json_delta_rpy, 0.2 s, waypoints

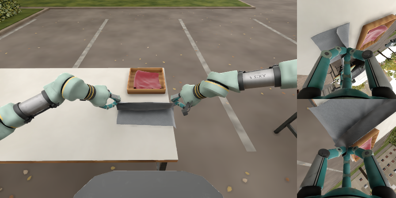R 575 -130 916, 45 42 -79, 65 46 61, 0, tips 0 -10 145, 6 5 144, -6 4 144. L 572 156 918, 47 -45 -76, 85 47 25, 0, tips 0 8 145, 8 -3 145, -7 -2 145. Base. Head 0 45. Camera 108 1 1397, 70 0 -71, 0 -100 0

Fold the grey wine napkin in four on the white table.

{"right": {"position": {"x": 12.6, "y": 0.9, "z": 11.7}, "rotation": {"roll": 0.5, "pitch": 1.1, "yaw": -1.5}, "thumb": {"thumb_x": 0.0, "thumb_y": 7.4, "thumb_z": -3.8}, "index": {"index_x": -7.3, "index_y": -5.5, "index_z": -4.9}, "middle": {"middle_x": 7.3, "middle_y": -4.6, "middle_z": -4.5}}, "left": {"position": {"x": 17.2, "y": 0.2, "z": 11.5}, "rotation": {"roll": -1.0, "pitch": 1.1, "yaw": 1.0}, "thumb": {"thumb_x": 0.0, "thumb_y": -6.8, "thumb_z": -3.9}, "index": {"index_x": -12.1, "index_y": 5.3, "index_z": -6.3}, "middle": {"middle_x": 11.7, "middle_y": 4.4, "middle_z": -6.8}}, "base": {"forward": 0.1, "left": 0.2, "turn_left": 0.0}, "head": {"pan": 0.1, "tilt": 0.0}}
